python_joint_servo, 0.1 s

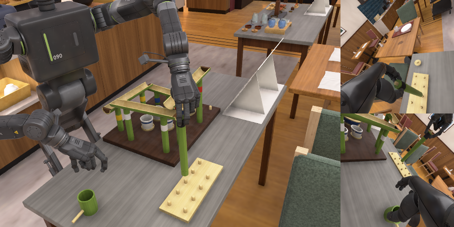R joints 47 53 -58 107 67 -55 -3, 456 -182 136, -1 0 -100, 66 75 0, 71, tips 15 4 125, 24 90 125, 6 90 125, -10 41 66, -22 39 59. L joints 110 15 -125 61 118 -38 6, 651 60 297, 0 0 -100, -84 53 0, 19, tips 15 -30 124, 24 -64 125, 6 -63 125, -10 -40 58, -21 -40 53. Torso joints 327. Base. Camera 1198 -459 801, -63 55 -54, 69 72 -6
right.servo_j([0.821, 0.927, -1.006, 1.866, 1.169, -0.968, -0.055])
right.gripper.move(0.071)
right.move_thumb(0.015, 0.004, 0.125)
right.move_index(0.024, 0.090, 0.125)
right.move_middle(0.006, 0.090, 0.125)
right.move_ring(-0.010, 0.041, 0.066)
right.move_little(-0.022, 0.039, 0.059)
left.servo_j([1.928, 0.256, -2.186, 1.070, 2.062, -0.659, 0.109])
left.gripper.move(0.019)
left.move_thumb(0.015, -0.030, 0.124)
left.move_index(0.024, -0.064, 0.125)
left.move_middle(0.006, -0.063, 0.125)
left.move_ring(-0.010, -0.040, 0.058)
left.move_little(-0.021, -0.040, 0.053)
torso.move(0.327)
base.move(0.000, 0.000, 0.000)

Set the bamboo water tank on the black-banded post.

right.servo_j([0.808, 0.928, -1.003, 1.722, 1.241, -0.908, -0.201])
right.gripper.move(0.072)
right.move_thumb(0.015, 0.003, 0.125)
right.move_index(0.023, 0.090, 0.125)
right.move_little(-0.021, 0.039, 0.059)
left.servo_j([1.951, 0.191, -2.179, 1.044, 1.943, -0.705, 0.352])
left.gripper.move(0.004)
left.move_thumb(0.016, -0.044, 0.120)
left.move_index(0.023, -0.055, 0.123)
left.move_middle(0.006, -0.057, 0.123)
left.move_ring(-0.010, -0.041, 0.057)
left.move_little(-0.021, -0.040, 0.052)
